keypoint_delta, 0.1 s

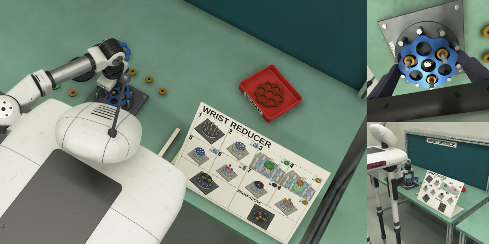R -100 1714 1035, 0 100 0, 51 0 86, 103. Base. Camera 1791, 7 88 48, 100 -7 0

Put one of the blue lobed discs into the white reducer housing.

R500504500505500508495500492 B500500500
